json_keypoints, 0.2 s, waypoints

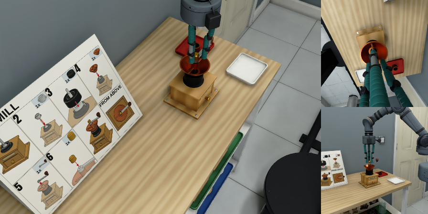R 544 236 195, 0 -1 -100, 86 50 -1, 32. Camera 220 864 864, 35 -49 -80, -82 -58 -1
{"arm": {"points": [544.2, 236.6, 315.3, 521.4, 222.8, 195.5, 566.0, 248.9, 195.2]}}

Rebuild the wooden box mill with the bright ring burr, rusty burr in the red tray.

{"arm": {"points": [544.3, 236.5, 320.8, 504.3, 212.8, 201.2, 583.1, 258.8, 200.5]}}
